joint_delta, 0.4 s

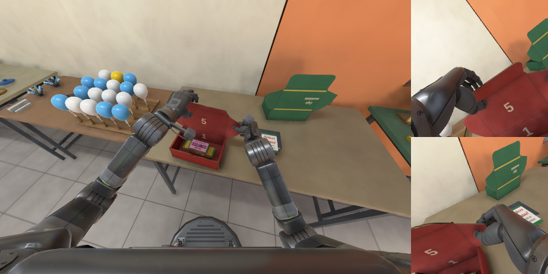R joints 10 13 -21 126 -14 -73 96, 497 -139 182, 64 51 -57, 63 -78 0, 0, tips 15 39 124, 22 51 124, 4 55 125, -12 60 121, -28 51 109. L joints 32 24 -35 125 7 -60 32, 510 51 281, 62 -26 -74, -68 29 -67, 37, tips 15 -23 124, 22 -76 125, 4 -74 125, -12 -72 121, -28 -74 109. Torso joints 324. Base. Head 0 50. Camera 77 0 632, 63 0 -78, 0 -100 0

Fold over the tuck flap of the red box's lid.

R500499500500499498501500t503519493i499490496m500492496r500498499l500500500 L734426498344680293451508t500506500i499500501m500497501r500494500l500495500 B500500500 E500499
